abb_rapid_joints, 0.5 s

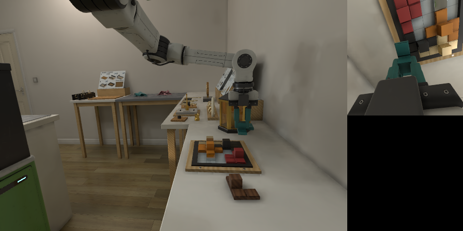R joints -92 76 102 95 -75 -80 90, 669 303 102, 0 1 -100, -100 9 0, 26. Torso joints 570. Base. Camera 544 -391 296, -18 96 -22, 98 17 -5
MoveAbsJ [-92.5,76.3,102.0,95.1,-74.6,-79.7,89.8], vmax, fine, tool0;
g_MoveTo 25.8;
Set_torso [570.1];
Set_base [0.0,0.0,0.0];

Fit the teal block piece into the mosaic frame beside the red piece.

MoveAbsJ [-100.6,74.6,108.3,116.0,-67.8,-81.3,70.3], vmax, fine, tool0;
g_MoveTo 0.1;
